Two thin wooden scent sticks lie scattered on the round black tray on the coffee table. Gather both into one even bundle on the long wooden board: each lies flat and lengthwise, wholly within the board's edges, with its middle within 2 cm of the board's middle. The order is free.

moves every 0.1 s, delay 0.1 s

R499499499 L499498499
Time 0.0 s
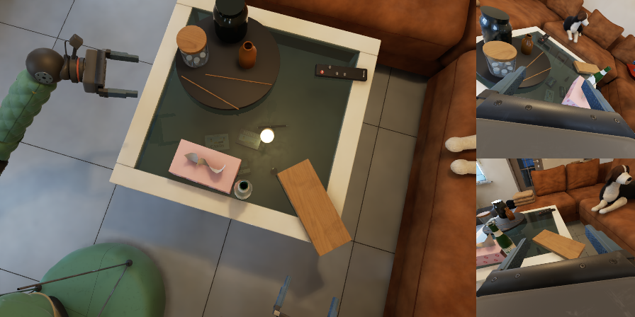C578 R547693211540519590592492460110e505679038 L431691349594533504511479403110e288743298

R499497499 L499496499
R500492500e501495502 L500492500e502493501
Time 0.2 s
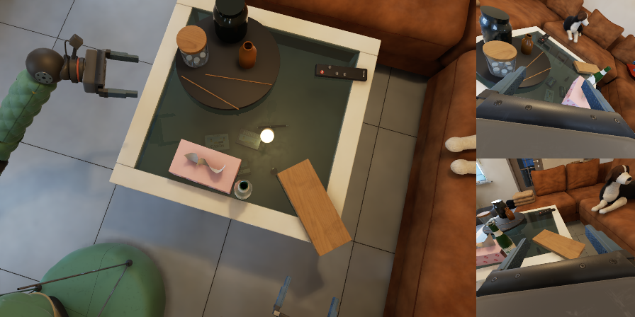C578 R546693211540519590592492461110e505679037 L431690349594533504511479403110e288743298

R500485500e501488503 L500485500e502486501
R499479499e501481502 L499479499e501479501
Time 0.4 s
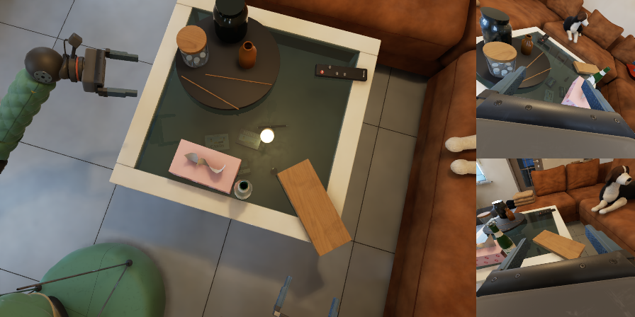C578 R547690211540519590592492461110e505676038 L431688349594533504511479403110e288740298

R499475499e502478502 L499475499e501478503
R500473499e502476502 L500472499e502477504
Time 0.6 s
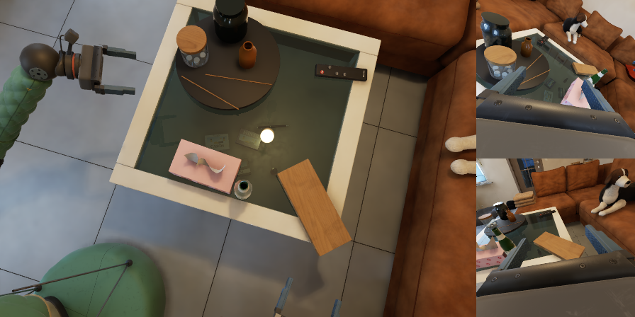C578 R547686211540519590592492461110e505672037 L431683349594533504511479403110e288736298

R500473500e502476502 L500472499e503476504
R499477499e501479502 L499477499e501478502
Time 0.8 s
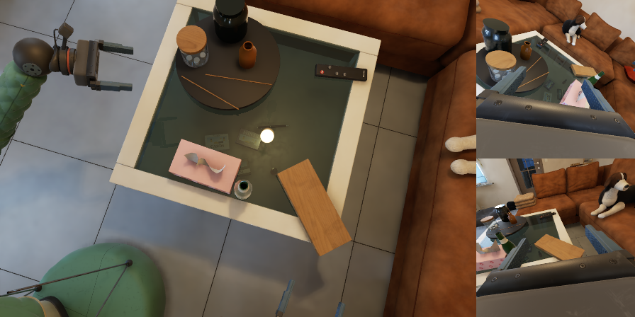C578 R547680211540519590592492461110e505666037 L431677349594533504511479403110e288731299

R499476499e501479502 L499476500e501478502
R499478499e501481502 L499478499e502479500
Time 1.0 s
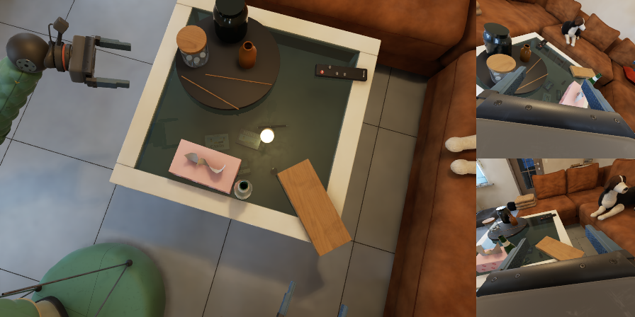C578 R547676211540519590592492461110e505662037 L431673349594533504511479403110e288726299

R500478500e501480503 L500478499e502479500
R500477499e501479503 L500477499e501477501
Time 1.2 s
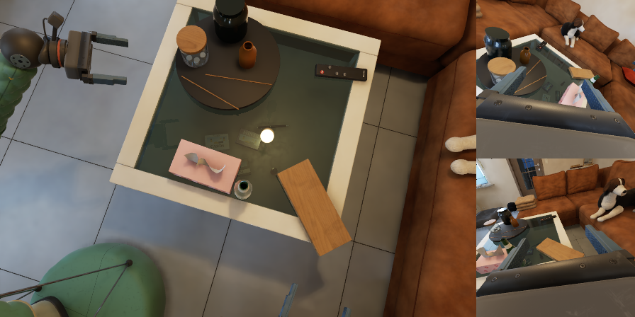C578 R547671211540519590592492461110e505658037 L431668349594533504511479403110e288722298

R500476499e501478502 L499476500e501476502
R499476499e501479502 L499476499e502478502
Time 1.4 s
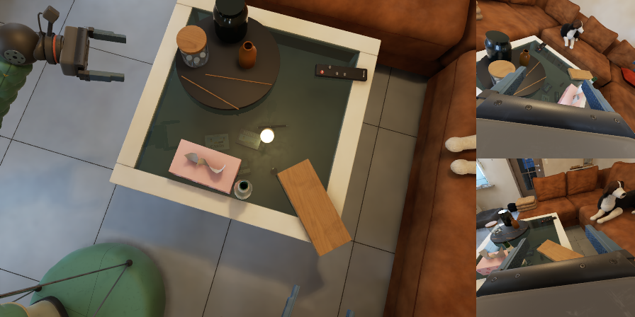C578 R547666211540519590592492461110e505653037 L431664349594533504511479403110e288717299

R499479499e501480503 L499478499e502480501
R499478499e501480502 L500477499e502478501
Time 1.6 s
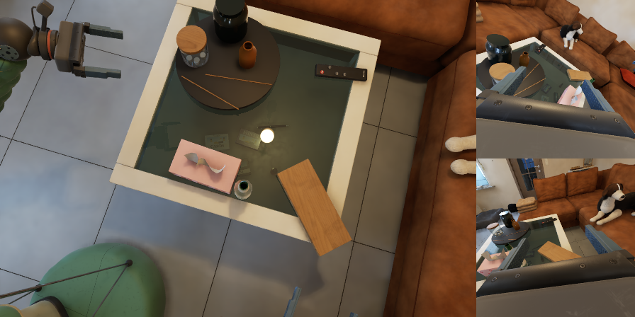C578 R547662211540519590592492461110e505648037 L431659349594533504511479403110e288713299

R499477499e501479503 L499477499e501478501
R499478500e501480503 L499478499e502478501
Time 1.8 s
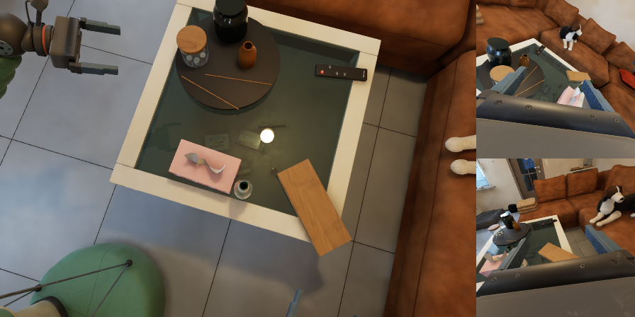C578 R547657211540519590592492461110e505644037 L431654349594533504511479403110e288708298

R500484499e500484503 L499484499e501481498
R500490499e500491503 L500490499e501488498
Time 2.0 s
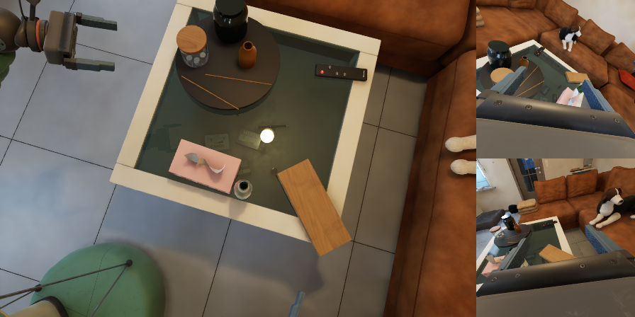C578 R547654211540519590592492461110e505640037 L431651349594533504511479403110e288704298

Re501497503
hold
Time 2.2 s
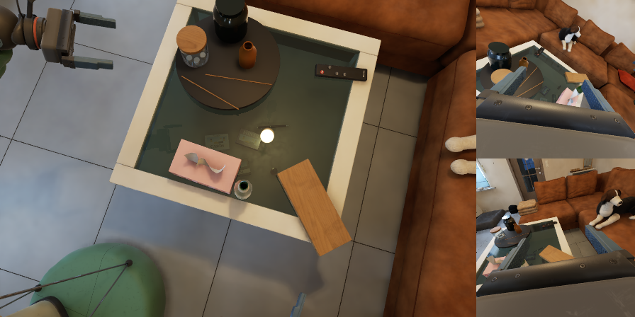C578 R547654211540519590592492461110e505639037 L431651349594533504511479403110e288703297

hold
hold
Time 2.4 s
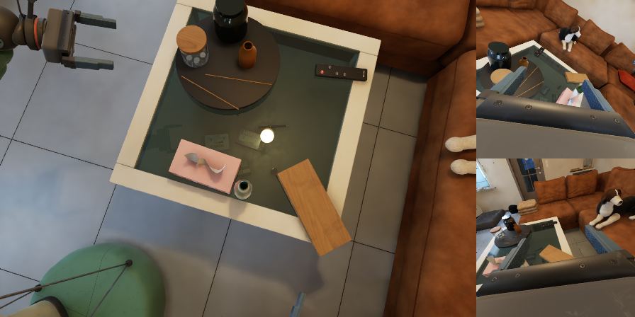C578 R547654211540519590592492461110e505639037 L431651349594533504511479403110e288703297

hold
L505506500501502501489
L512516501503505503479
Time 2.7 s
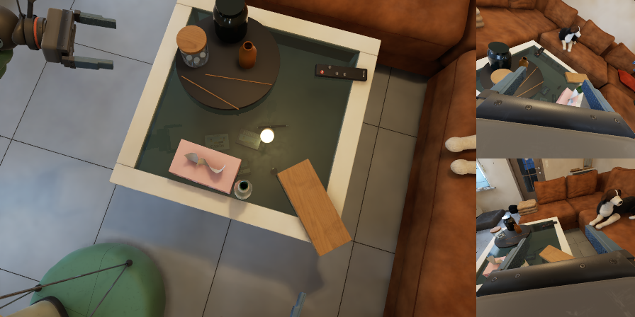C578 R547653211540519590592492461110e505639037 L431651349594533504511479403110e288703298

L521529502504508506500
L527537502505509508489
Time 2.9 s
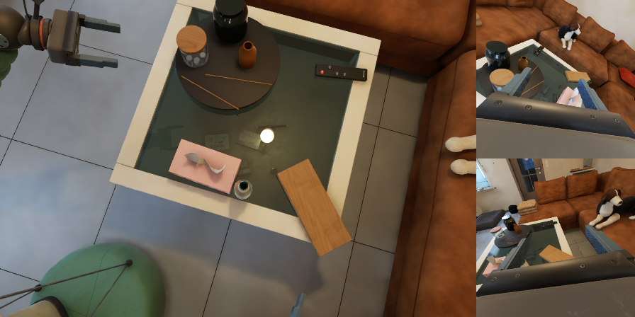C578 R547653211540519590592492460110e505639037 L434655350593536500507482402089e289701300

L530542502505510509500
L530542502505511509489
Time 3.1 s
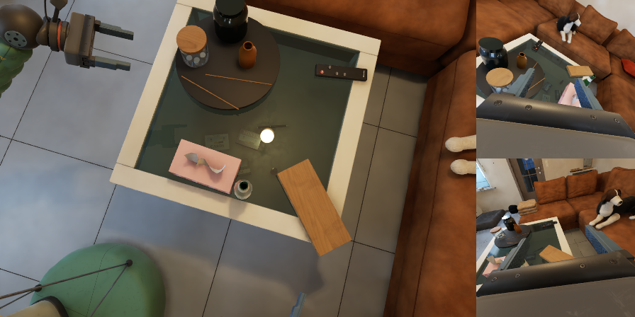C578 R547653211540519590592492460110e505639037 L439662350592540496503484401078e290700302

L529542502505511508500e524493519
L528541502506511508490e527495517
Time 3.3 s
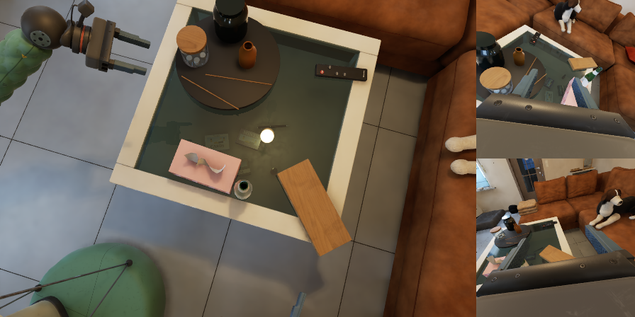C578 R547653211540519590592492461110e505639037 L447674351587548489494488401067e296697308

L528541502506511509500e530495517
L528540502505511509489e533495516
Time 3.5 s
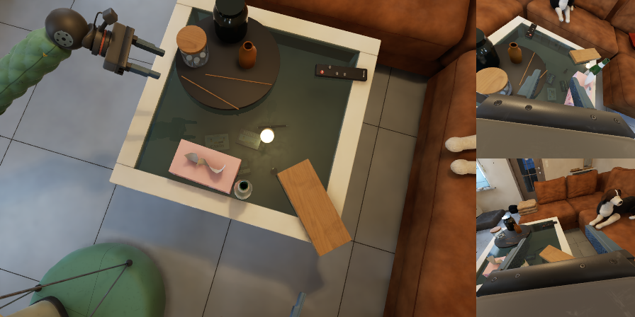C578 R547653211540519590592492461110e505639037 L452681351584552485488491401057e298697310

L529542502505511509500
L529541503506510508489
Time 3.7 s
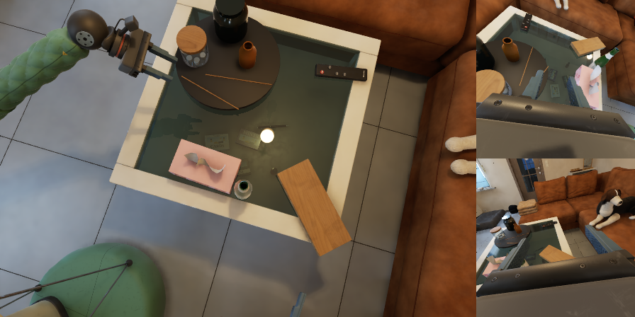C578 R547653211540519590591492460110e505639037 L458690352580558481481494402046e305696313

L529541503506510508500
L528541503506511509493e544501508
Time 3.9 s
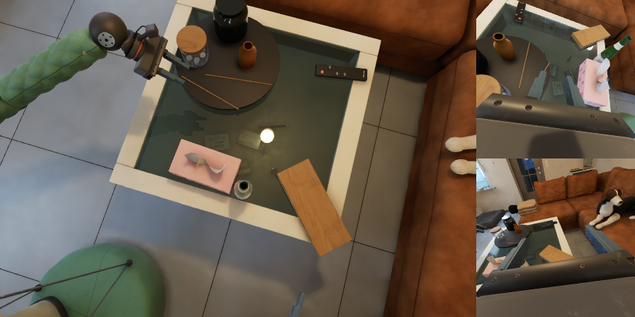C578 R547653211540519590592492460110e505639037 L465701353573564477472497404035e315695317

L528542503506511509500
L527542503505510509500
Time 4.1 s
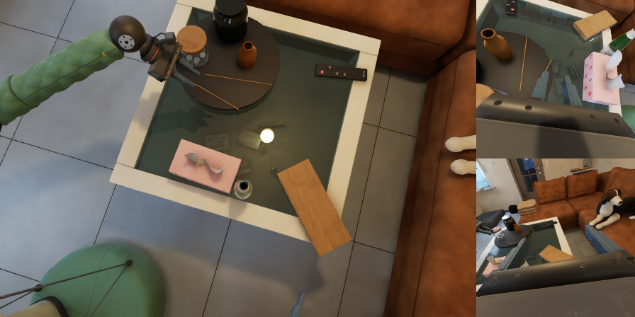C578 R547653211540519590591492460110e505639037 L470708354568568474466498406028e320695318

L524543503505510509500
L522544502506511508500
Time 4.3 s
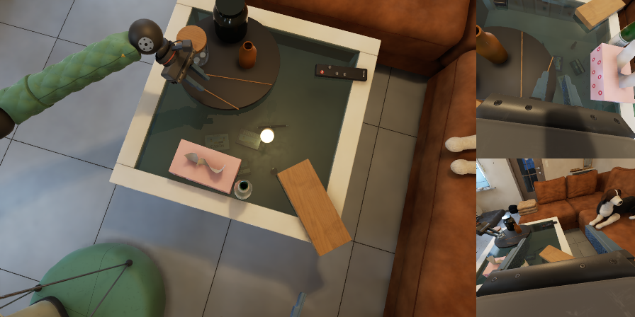C578 R547653211540519590592492461110e505639037 L477720355560575471457499410028e332695319

L516539502505508506500e536504496
L511535501503505504500
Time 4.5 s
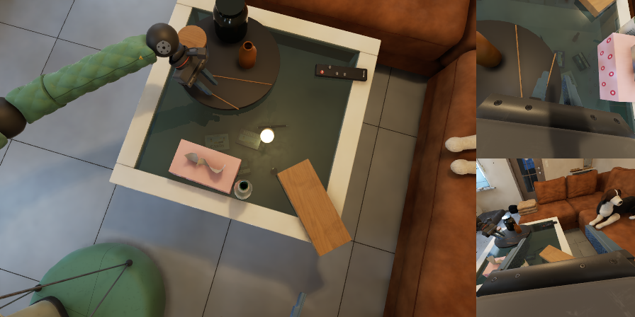C578 R547653211540519590592492460110e505639037 L481727355555578470452500412028e336695320

L505526501
L501516500
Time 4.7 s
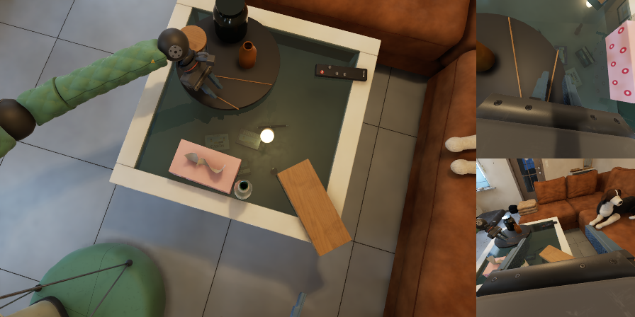C578 R547653211540519590592492461110e505639037 L483735355551580469448500414028e341696318

L499508499
L499502500
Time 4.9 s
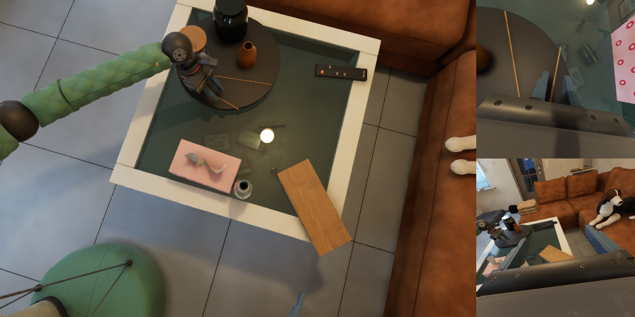C578 R547653211540519590592492460110e504639037 L484739356550581469448500415028e342697317

hold
hold
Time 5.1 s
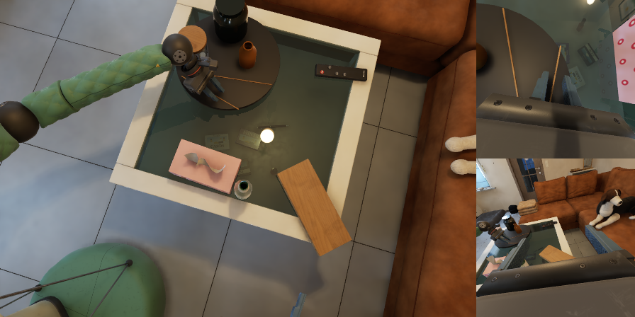C578 R547653211540519590592492460110e504639037 L484740356551581470448500414028e342697317

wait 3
L498497499
hold
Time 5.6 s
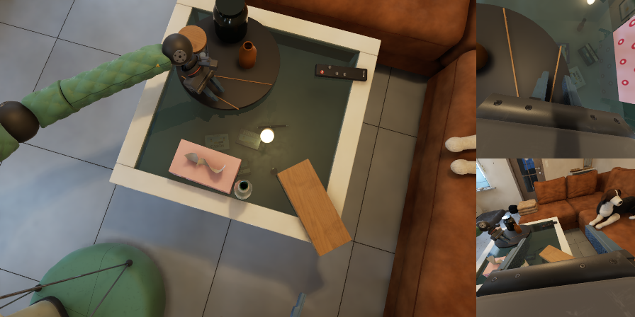C578 R547653211540519590592492461110e504639037 L484739356551581470448500414028e342697317

L499497500
hold
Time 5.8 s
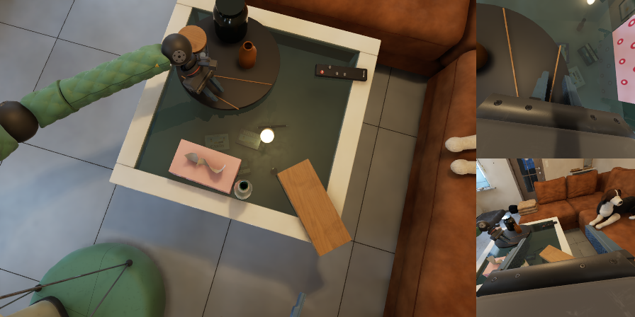C578 R547653211540519590592492461110e505639037 L483739356551581470448500414028e342697317

hold
Le504497502
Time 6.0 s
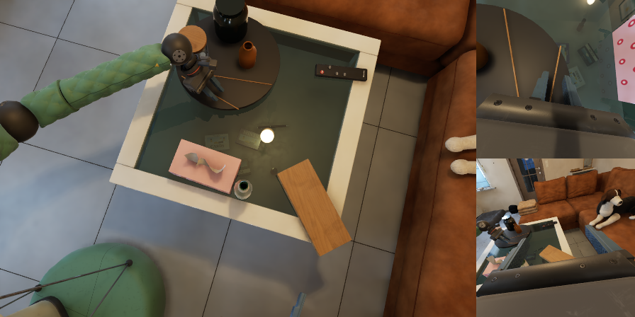C578 R547653211540519590592492461110e504639037 L484739356551581470448500414028e342697317

Le500487512
Le497477520
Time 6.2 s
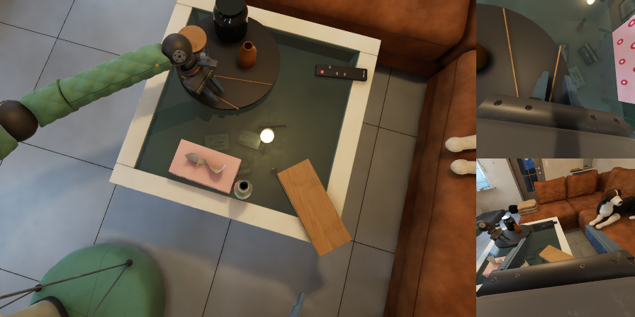C578 R547653211540519590592492461110e504639037 L484739356551581470448500414028e341694320

Le496472523
Le498471522
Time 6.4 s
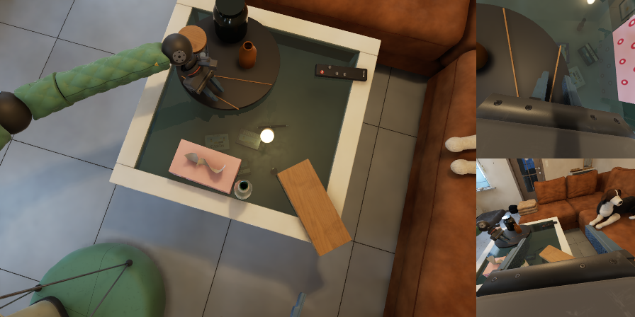C578 R547653211540519590592492461110e504639037 L484739356550581470448500414028e339688325

Le500472520
Le502472519
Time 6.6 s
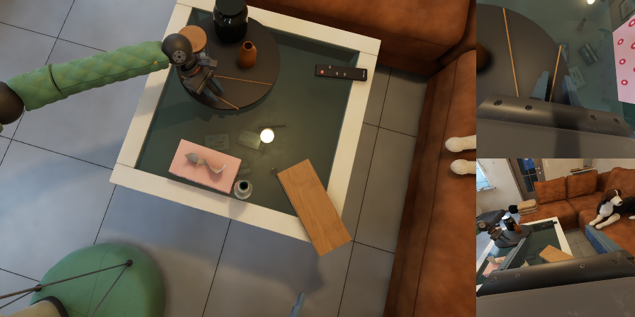C578 R547653211540519590592492461110e504639037 L484739356550581470448500414028e338682329

Le503473517
Le505474516
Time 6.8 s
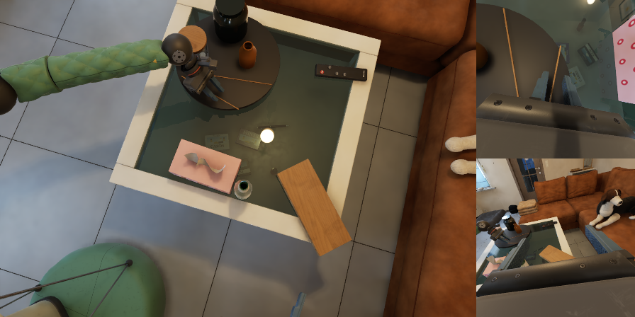C578 R547653211540519590592492461110e504639037 L484739356550581470448500414028e337676333

L500498499e506475514
Le508475513
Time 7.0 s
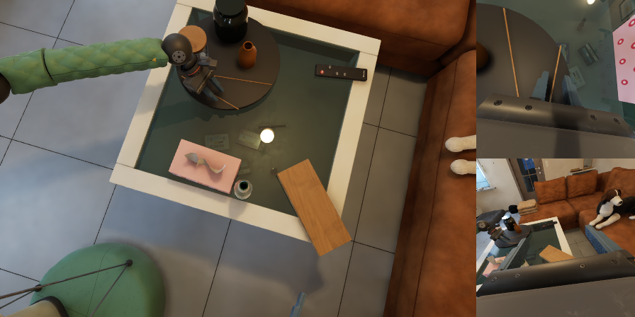C578 R547653211540519590592492461110e504639037 L484739356551581470448500414028e337670336

Le508475512
Le509477511
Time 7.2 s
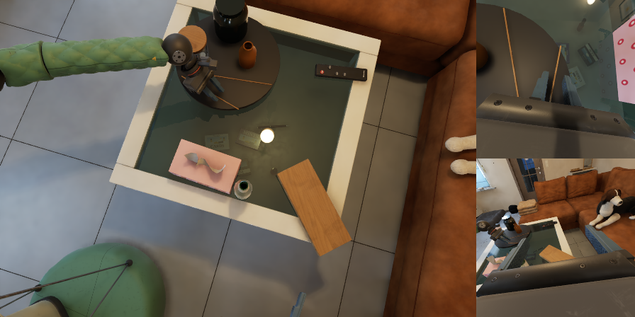C578 R547653211540519590592492461110e504639037 L484739356551581470448500414028e337664339

Le510478510
Le511478509
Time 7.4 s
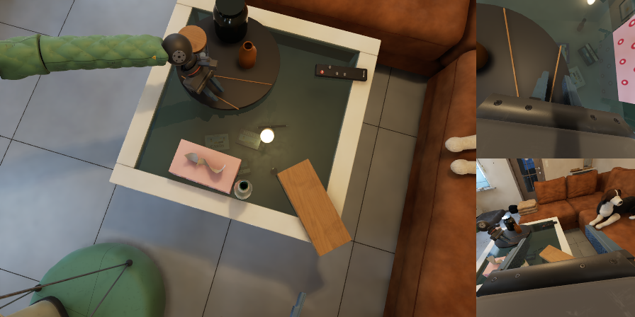C578 R547653211540519590592492461110e504639037 L484739356551581470448500414028e338661341

Le511478508
Le512480507
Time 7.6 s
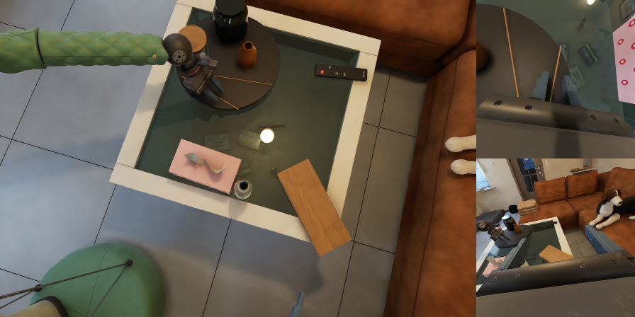C578 R547653211540519590592492461110e504639037 L484739356551581470448500414028e339653344

Le513481506
Le514481506
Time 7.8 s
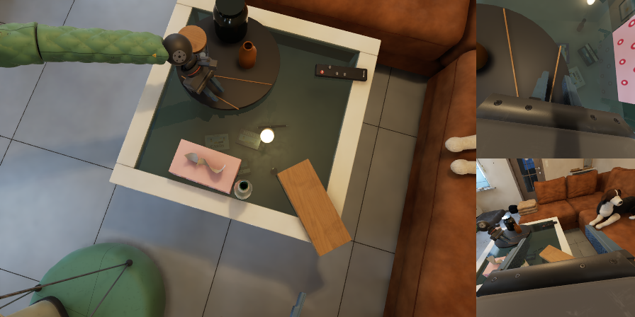C578 R547653211540519590592492461110e504639037 L484739356551581470448500414028e340651345

Le513481505
Le515481505
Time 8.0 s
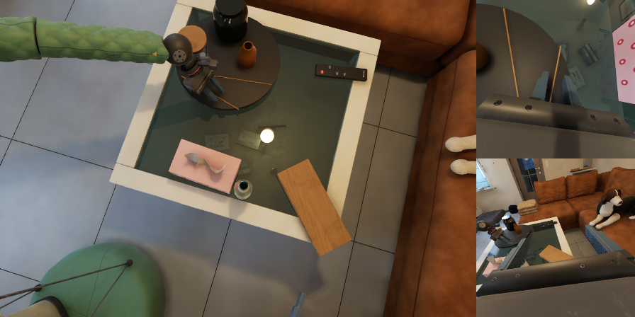C578 R547653211540519590592492461110e504639037 L484739356551581470448500414028e342644347

Le516481504
Le517481504
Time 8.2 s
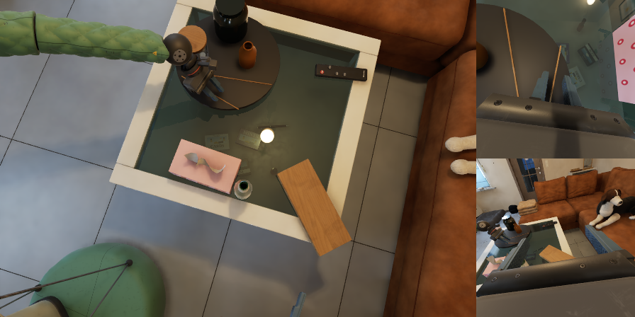C578 R547653211540519590592492461110e504639037 L484739356551581470448500414028e344639348

Le517483503
Le516484502
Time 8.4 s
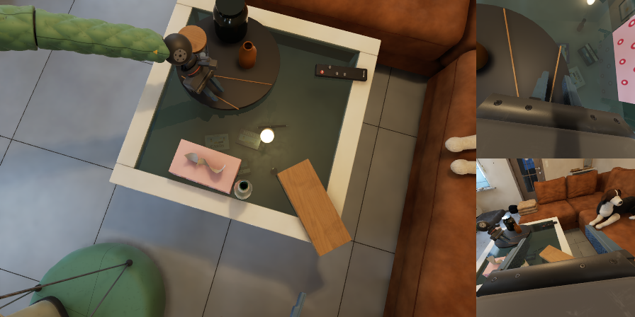C578 R547653211540519590592492461110e504639037 L484739356551581470448500414028e346635349

Le518482502
Le517483501
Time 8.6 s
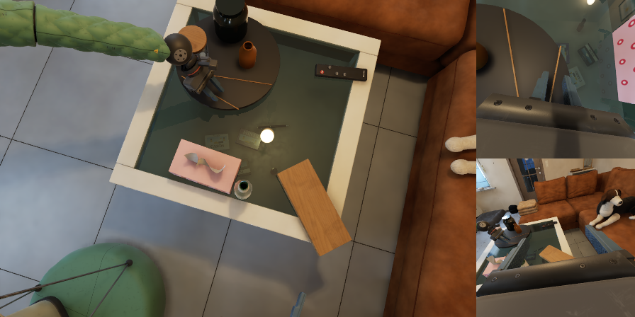C578 R547653211540519590592492461110e504639037 L484739356551581470448500414028e348630350

Le519483501
Le518484500
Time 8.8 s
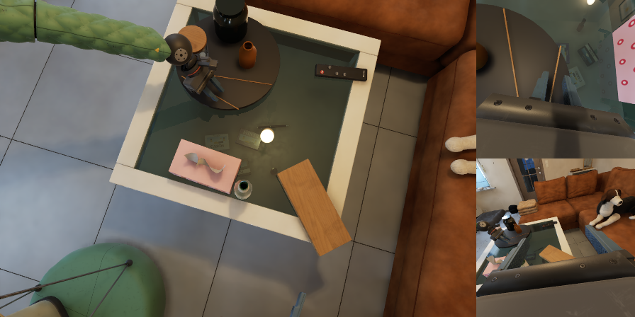C578 R547653211540519590592492461110e504639037 L484739356551581470448500414028e351626350

Le521486500
Le520485499
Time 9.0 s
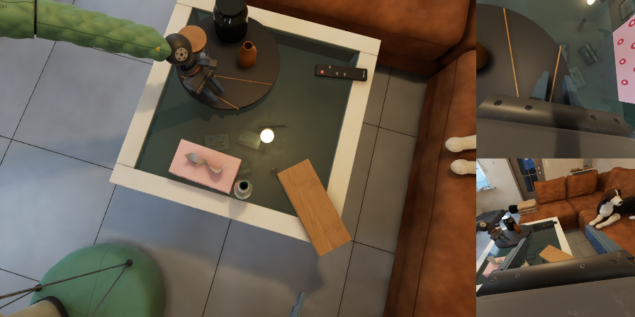C578 R547653211540519590592492461110e504639037 L484739356551581470448500414028e352624350

Le520484498
L499497500
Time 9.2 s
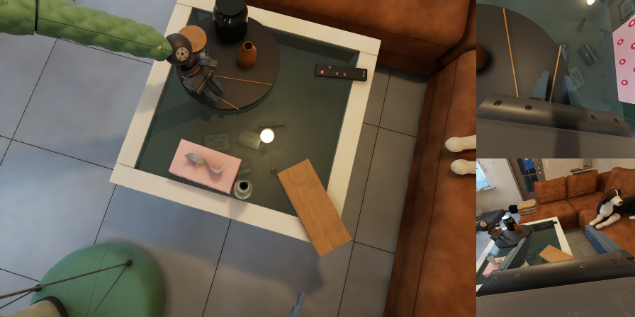C578 R547653211540519590592492461110e505639037 L484739356551581470448500414028e355620350

hold
hold
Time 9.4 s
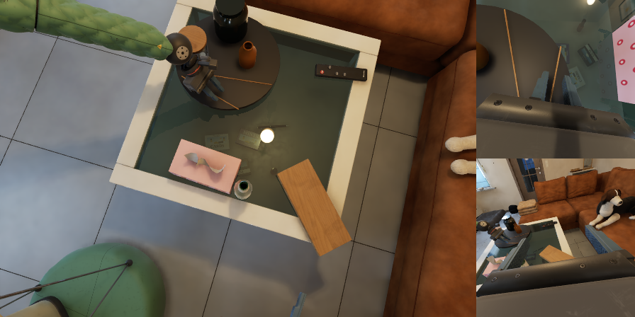C578 R547653211540519590592492461110e504639037 L483739356551581470448500414028e357617350

hold
hold
L500499499
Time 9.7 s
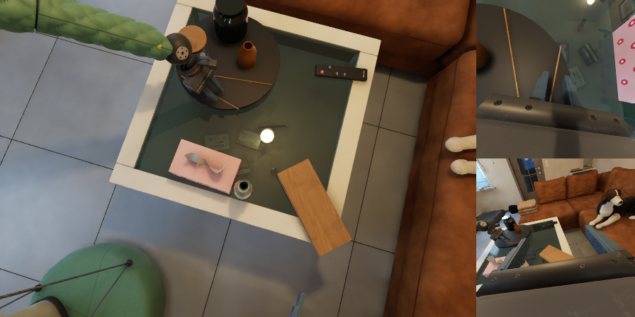C578 R547653211540519590592492461110e504639037 L484739356551581470448500414028e357617350

L500500499
L500502499
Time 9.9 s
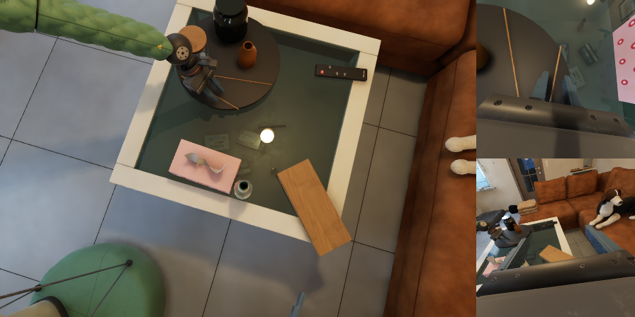C578 R547653211540519590592492461110e504639037 L484739356551581470448500414028e357617350

L500503499
L499503499
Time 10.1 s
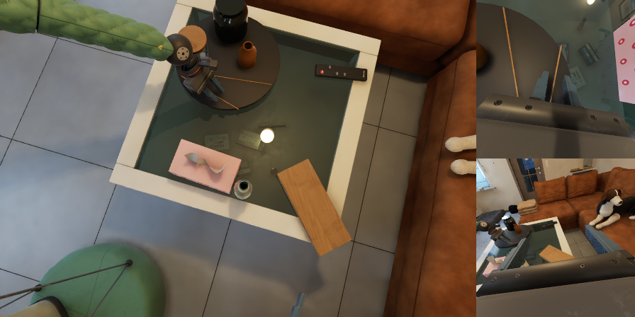C578 R547653211540519590592492461110e504639037 L484740356551581470448500414028e358618350

L499503499
L500503499
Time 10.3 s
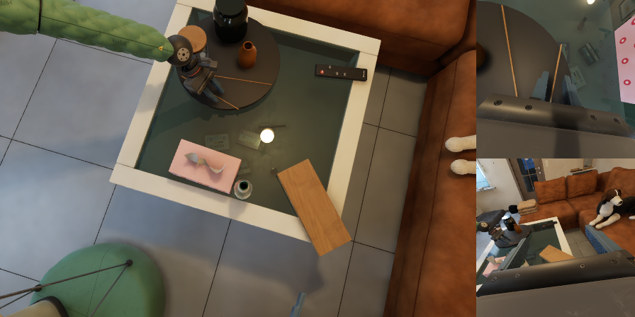C578 R547653211540519590592492461110e504639037 L484742356551581470448500414028e358619350

L501502499
L500502499e510504498
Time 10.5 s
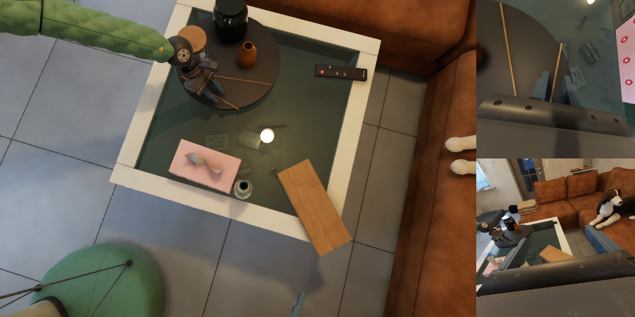C578 R547653211540519590592492461110e504639037 L484743356551581469448500414028e358619350

L500503499
L500503499
